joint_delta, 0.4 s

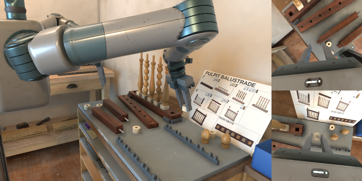R joints 109 37 -121 106 -103 60 73, 687 -208 143, 38 0 -93, 1 -100 0, 34. L joints 118 61 -123 134 -95 67 44, 480 288 156, 17 -9 -98, -47 -89 -1, 49. Torso joints 751. Base. Camera 32 -869 497, 48 82 -30, 87 -50 3

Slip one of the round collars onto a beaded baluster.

R569420554483603569518488 L382411499565370484669500 B500500500
